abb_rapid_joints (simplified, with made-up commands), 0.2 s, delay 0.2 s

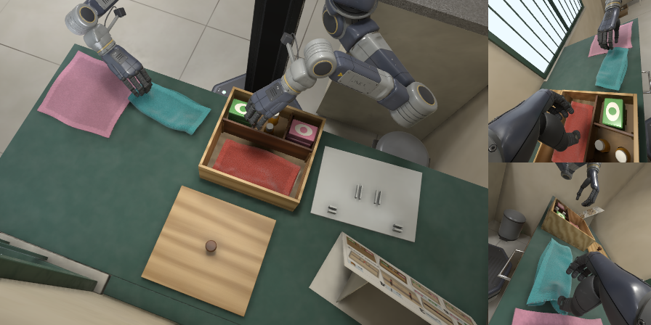R joints 97 63 -79 100 112 -88 -68, 354 -314 79, 7 21 -98, 31 92 22, 45, tips 15 16 124, 21 77 125, 4 77 125, -13 77 122, -27 80 110. L joints 48 86 -62 121 85 -83 25, 386 81 202, 0 0 -100, -68 74 0, 34, tips 15 -22 124, 21 -71 125, 4 -72 125, -12 -72 122, -27 -74 110. Torso joints 503. Base. Camera 896 139 1130, -36 -6 -93, -32 94 7
T_ROB_R: MoveAbsJ [97.0,62.9,-78.8,100.3,111.6,-87.7,-68.5], v10, fine, tool0;
T_ROB_R: g_MoveTo 45.5;
T_ROB_R: Set_thumb [15.0,16.5,124.2];
T_ROB_R: Set_index [20.9,77.1,125.5];
T_ROB_R: Set_middle [4.3,76.8,125.0];
T_ROB_R: Set_ring [-12.6,77.2,121.8];
T_ROB_R: Set_little [-27.2,80.0,109.7];
T_ROB_L: MoveAbsJ [47.6,86.0,-62.1,121.1,85.2,-82.6,25.0], v10, fine, tool0;
T_ROB_L: g_MoveTo 34.1;
T_ROB_L: Set_thumb [14.7,-22.4,124.3];
T_ROB_L: Set_index [21.2,-71.3,125.3];
T_ROB_L: Set_middle [4.1,-71.6,125.2];
T_ROB_L: Set_ring [-12.3,-72.0,121.7];
T_ROB_L: Set_little [-27.0,-74.4,109.5];
Set_torso [503.1];
Set_base [0.0,0.0,0.0];

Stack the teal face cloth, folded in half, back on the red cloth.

T_ROB_R: MoveAbsJ [102.1,64.8,-79.9,109.6,105.8,-79.7,-53.4], v200, fine, tool0;
T_ROB_R: Set_thumb [15.1,15.9,124.2];
T_ROB_R: Set_index [20.9,77.4,125.5];
T_ROB_R: Set_ring [-12.6,77.4,121.8];
T_ROB_R: Set_little [-27.2,80.2,109.7];
T_ROB_L: MoveAbsJ [33.0,91.9,-68.1,120.5,75.9,-82.5,46.5], v300, fine, tool0;
T_ROB_L: g_MoveTo 40.2;
T_ROB_L: Set_thumb [14.7,-19.4,124.3];
T_ROB_L: Set_index [21.2,-73.5,125.3];
T_ROB_L: Set_middle [4.1,-73.8,125.2];
T_ROB_L: Set_ring [-12.3,-74.2,121.7];
T_ROB_L: Set_little [-27.5,-76.5,109.5];
Set_base [-0.1,0.0,0.0];
